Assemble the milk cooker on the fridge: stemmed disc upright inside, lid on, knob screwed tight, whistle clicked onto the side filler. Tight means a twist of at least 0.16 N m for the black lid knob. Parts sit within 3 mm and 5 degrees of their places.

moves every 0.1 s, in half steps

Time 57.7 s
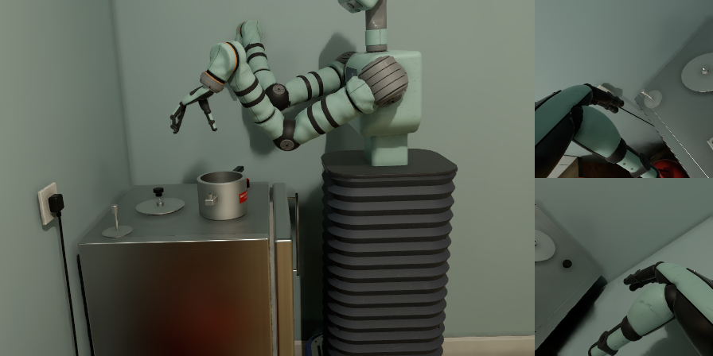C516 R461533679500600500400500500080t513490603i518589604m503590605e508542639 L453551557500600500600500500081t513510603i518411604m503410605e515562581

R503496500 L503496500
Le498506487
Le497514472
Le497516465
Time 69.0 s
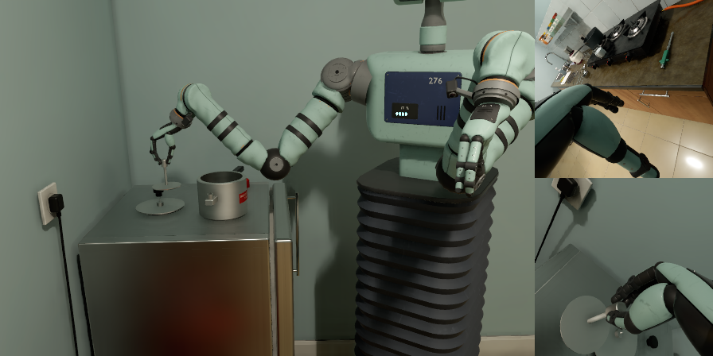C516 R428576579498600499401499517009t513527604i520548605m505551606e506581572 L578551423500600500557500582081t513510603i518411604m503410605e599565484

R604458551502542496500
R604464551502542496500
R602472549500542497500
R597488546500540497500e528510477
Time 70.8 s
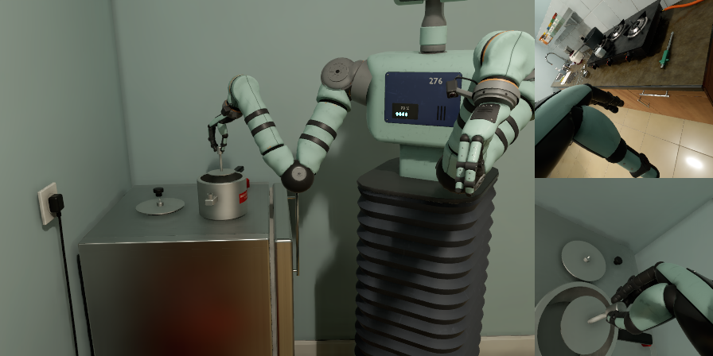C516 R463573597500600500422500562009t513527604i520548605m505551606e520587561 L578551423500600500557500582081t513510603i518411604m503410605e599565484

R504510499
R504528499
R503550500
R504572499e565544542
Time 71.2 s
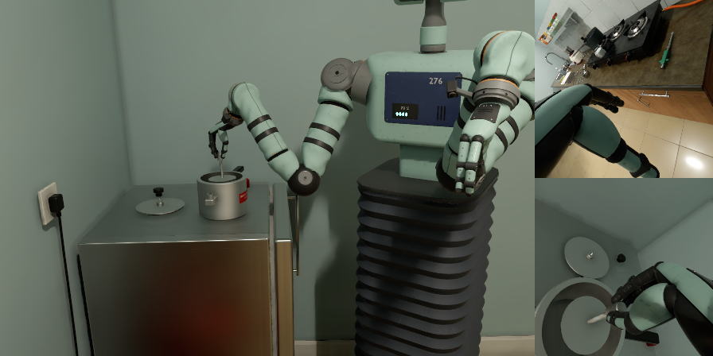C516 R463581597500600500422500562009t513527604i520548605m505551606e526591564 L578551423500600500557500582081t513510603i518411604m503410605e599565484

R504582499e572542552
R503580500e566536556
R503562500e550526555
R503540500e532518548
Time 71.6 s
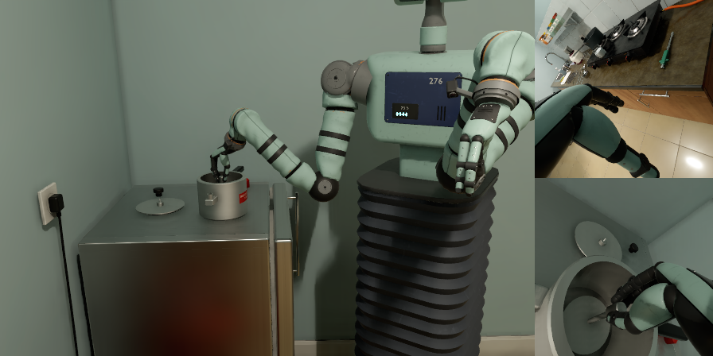C516 R464597597500600500422500562009t513527604i520548605m505551606e540599576 L578551424500600500557500582081t513510603i518411604m503410605e599565484

R502524499e520510538
R503516500e512506526
R503506500e507504513
R503502500t500511497i499496498m500494497
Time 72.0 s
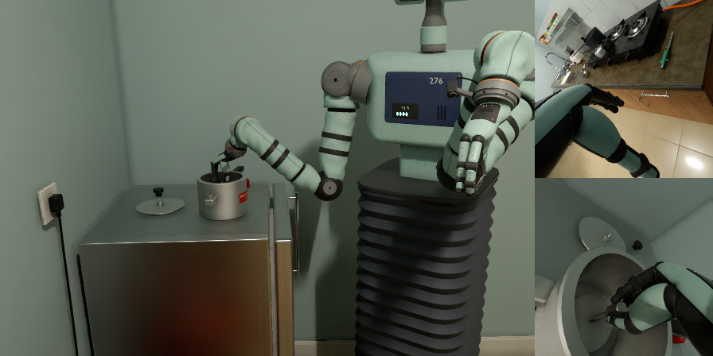C516 R464602597500600500422500562009t513527604i520548605m505550605e543600582 L578551423500600500557500582081t513510603i518411604m503410605e599565484

Rt500503499i500498499m500498499
Rt500499500i500501500m500501500
Rt500499500i500501500
Rt500498500i500502500m500502500
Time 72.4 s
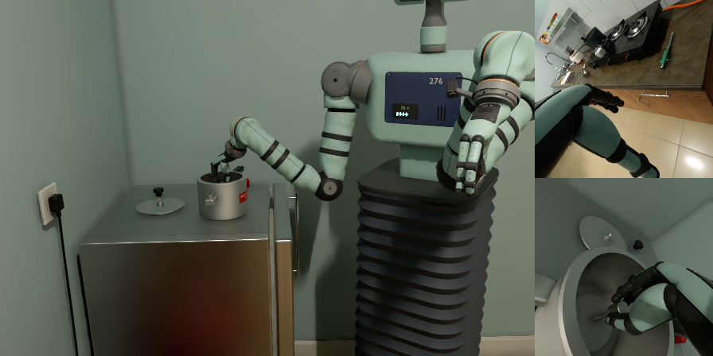C516 R463603597500600500422500562013t513525604i520550605m505552605e543601583 L578551423500600500557500582081t513510603i518411604m503410605e599565484

Rt500498500i500502500m500502500
Rt500494500i500508500m500506500
Rt500494500i500509500m500506500
Rt500497500i500506500
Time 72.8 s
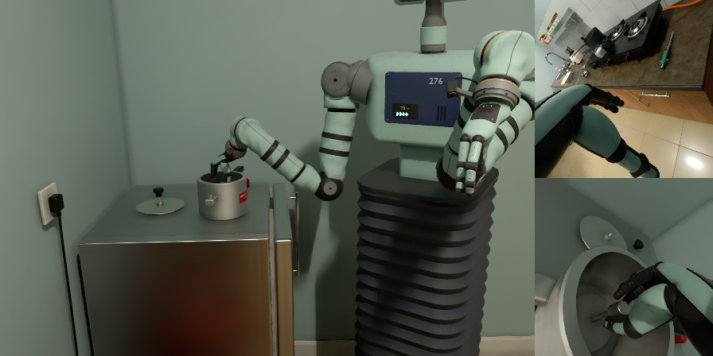C516 R464603597500600500422500562025t513520604i520557605m505558605e543601583 L578551423500600500557500582081t513510603i518411604m503410605e599565484

Ri500503500
hold
hold
R503494500
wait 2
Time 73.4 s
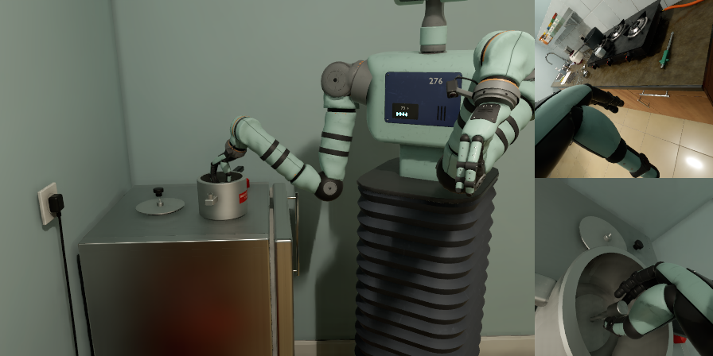C516 R464602597500600500422500562026t513520604i520559605m505559605e543600582 L578551423500600500557500582081t513510603i518411604m503410605e599565484

R501496502
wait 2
R503482500
R498466501500498500500t500497500i500502500m500502500
R488446504500488500500i500503500m500503500
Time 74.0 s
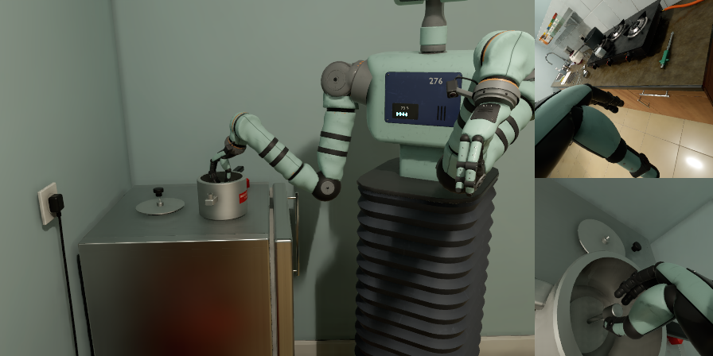C516 R463599597500600500421500562027t513519604i520559605m505560605e540600580 L578551424500600500557500582081t513510603i518411604m503410605e599565484

R473432507500476500500
R453440514500460500500e426478514
R437460519500448500500e432480542
R431482520501442502500e443482558
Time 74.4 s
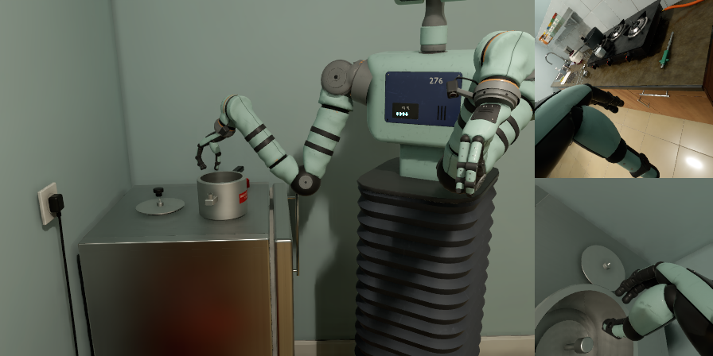C516 R453587599501600500407501537032t513517604i520562605m505562605e525595583 L578551423500600500557500582081t513510603i518411604m503410605e599565484

R432500522500440503500e456486572
R431512520498440501500e464484580
R430520519498440501500e467476581
R431526520500440503500e470472574
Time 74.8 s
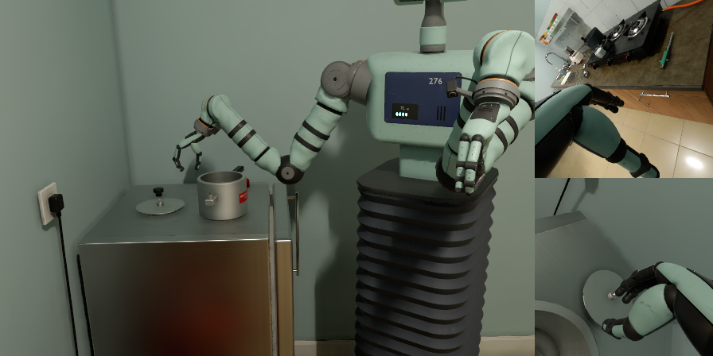C516 R436590603501600500400501491032t513517604i520562605m505562605e515591599 L578551424500600500557500582081t513510603i518411604m503410605e599565484

R434534521500440503500e467466563
R432542522498440501500e459458552
R431548520497442502500e451448538
R437554519500446503500
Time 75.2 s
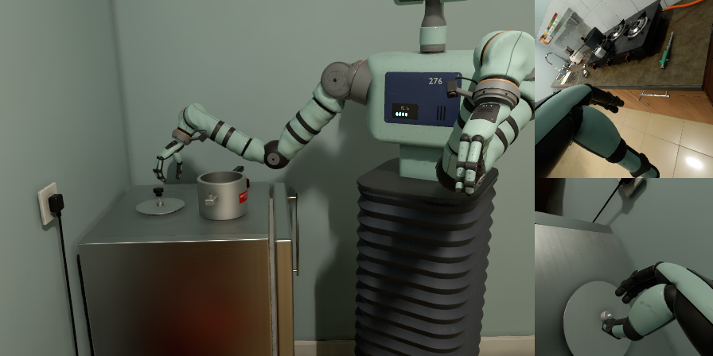C516 R420599608501600500415501447032t513517604i520562605m505562605e505581610 L578551424500600500557500582081t513510603i518411604m503410605e599565484

R447554516500454503500
R470544510500472503500
R489528505500488503500
R500514503501496502500
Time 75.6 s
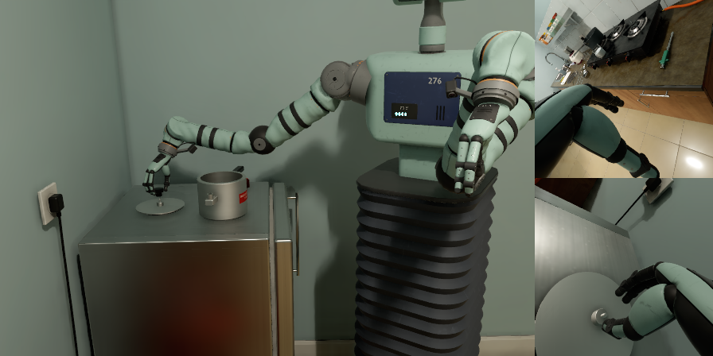C516 R412609610501600499430500429032t513517604i520562605m505562605e497570613 L578551424500600500557500582081t513510603i518411604m503410605e599565484

hold
R503498500501500502500
hold
hold
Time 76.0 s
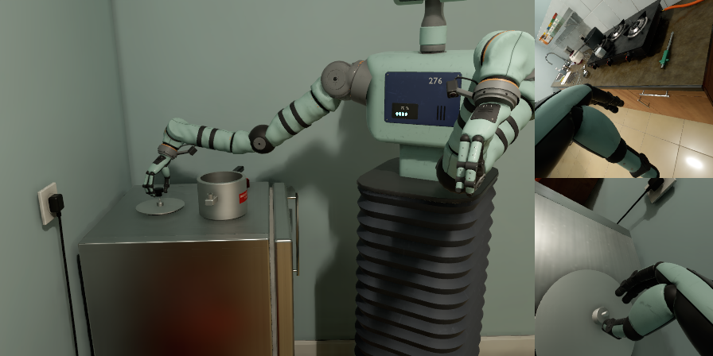C516 R412610610500600500431500428032t513517604i520562605m505562605e497570613 L578551424500600500557500582081t513510603i518411604m503410605e599565484

R503504500
R503514500t500504500i500497500m500497500
R503524500t500506500i500495500m500495500
R503530500i500495500m500495500
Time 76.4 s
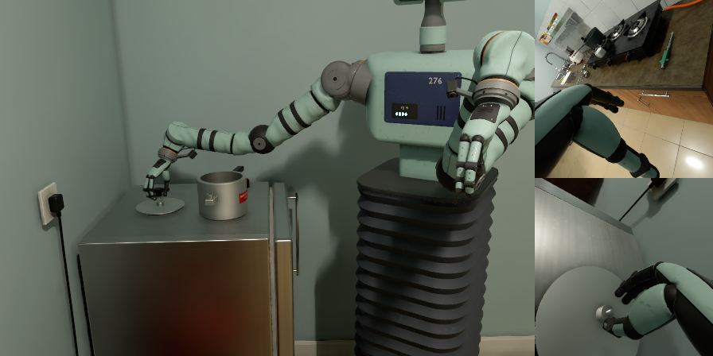C516 R412614610500600500430500428027t513520604i520560605m505560606e497570612 L578551424500600500557500582081t513510603i518411604m503410605e599565484

R503526500t500505500i500495500m500495500
R503516500t500504500i500495500m500494500
R503506500t500499500i500495500m500495500
Ri500495500m500494500
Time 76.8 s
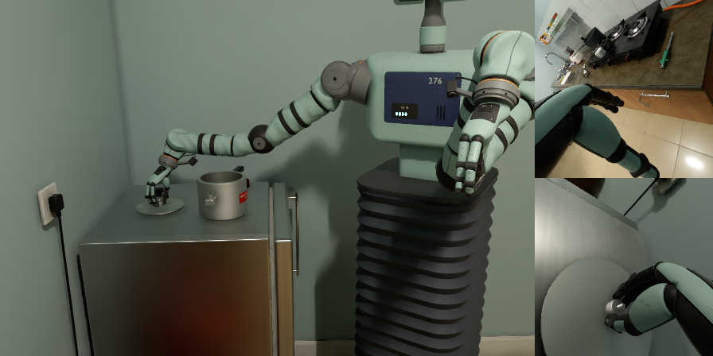C516 R412619610500600500430500428018t513524605i520554605m505554606e496570612 L578551424500600500557500582081t513510603i518411604m503410605e599565484

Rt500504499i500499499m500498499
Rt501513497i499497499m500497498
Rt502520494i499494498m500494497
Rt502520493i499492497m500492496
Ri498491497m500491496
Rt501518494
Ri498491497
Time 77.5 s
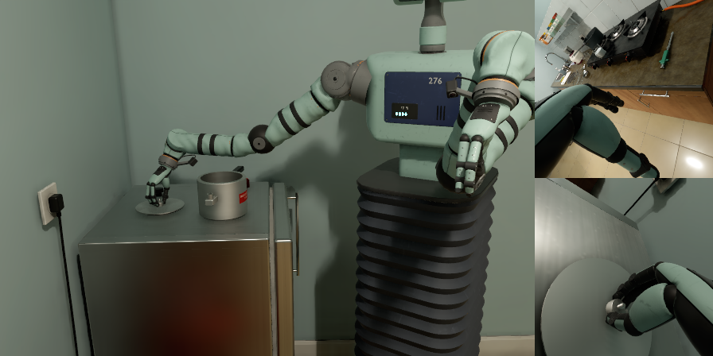C516 R412619610500600500430500428014t513525604i520553605m505552605e496570612 L578551424500600500557500582081t513510603i518411604m503410605e599565484

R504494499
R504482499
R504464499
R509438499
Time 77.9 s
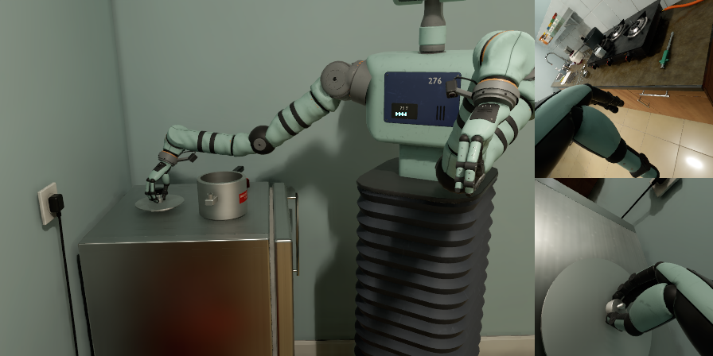C516 R412614610500600500430500428014t513526604i520553605m506552605e497571612 L578551424500600500557500582081t513510603i518411604m503410605e599565484

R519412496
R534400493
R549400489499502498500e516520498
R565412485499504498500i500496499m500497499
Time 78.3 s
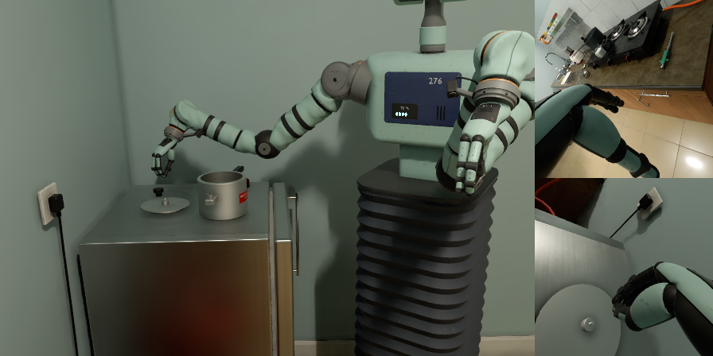C516 R420593608499600500429500429000t513539600i519546603m505545602e500575613 L578551424500600500557500582081t513510603i518411604m503410605e599565484

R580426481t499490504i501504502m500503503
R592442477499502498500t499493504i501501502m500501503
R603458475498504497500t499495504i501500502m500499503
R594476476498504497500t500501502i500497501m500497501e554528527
